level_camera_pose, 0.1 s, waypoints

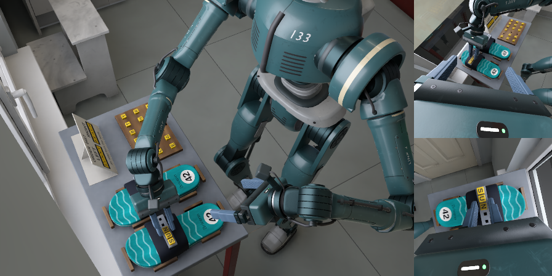R -99 1083 453, 24 86 -46, -89 -1 -47, 24. L 65 885 441, -70 62 35, 61 26 75, 110. Base. Camera 1179, 1 83 56, 100 -1 0
R475771363524586454411499453024 L516721360430562535561526575110 B500500500

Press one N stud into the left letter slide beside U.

R475771364524586454411500454027
